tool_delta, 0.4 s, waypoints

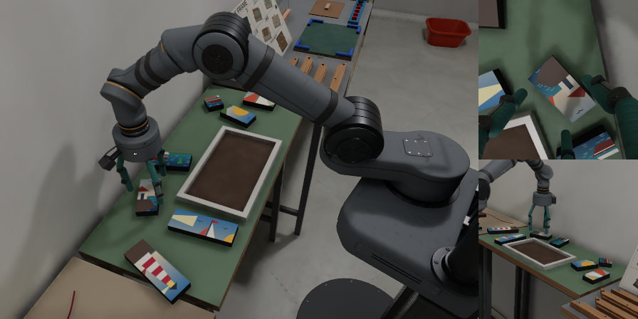R -233 704 600, 0 100 0, -100 0 -7, 93. Base. Camera 756, 0 71 70, 100 1 0

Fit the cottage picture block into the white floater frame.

R501500521500501500500 B500500500
